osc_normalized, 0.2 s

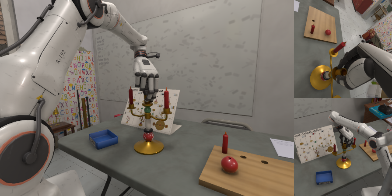R 544 276 264, -4 15 -99, -23 -96 -14, 21, tips 23 43 177, 34 85 178, 8 86 178, -14 59 80, -31 60 72. Base. Camera 127 -311 378, 57 81 -16, 81 -58 -3

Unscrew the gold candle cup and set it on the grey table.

[0.004, -0.003, 0.000, 0.007, 0.004, 0.628, 0.90, 0.000, 0.000, 0.000, 0.000, 0.000, 0.000, 0.000, 0.000, 0.000, 0.000, 0.000, 0.000, 0.000, 0.000, 0.000, 0.000, 0.000, 0.000]
